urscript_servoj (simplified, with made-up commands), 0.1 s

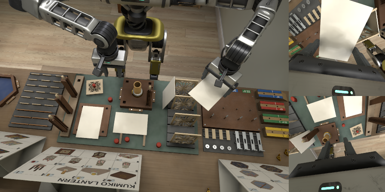R joints 118 24 -105 99 -65 83 71, 412 -59 1103, 0 0 -100, -1 -100 0, 42. L joints 127 70 -124 108 -78 88 -9, 400 354 1058, 0 0 -100, -67 -74 0, 103. Torso joints 459. Base. Camera 822 78 1746, -45 -1 -89, -8 100 3
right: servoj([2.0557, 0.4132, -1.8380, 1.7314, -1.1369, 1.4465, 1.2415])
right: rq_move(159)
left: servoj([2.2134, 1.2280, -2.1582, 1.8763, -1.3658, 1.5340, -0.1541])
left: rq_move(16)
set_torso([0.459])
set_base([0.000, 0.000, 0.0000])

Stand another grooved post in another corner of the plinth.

right: servoj([2.0755, 0.5769, -1.8549, 1.8219, -1.1608, 1.4807, 1.1762])
left: servoj([2.2139, 1.2279, -2.1581, 1.8771, -1.3665, 1.5346, -0.1533])
left: rq_move(42)
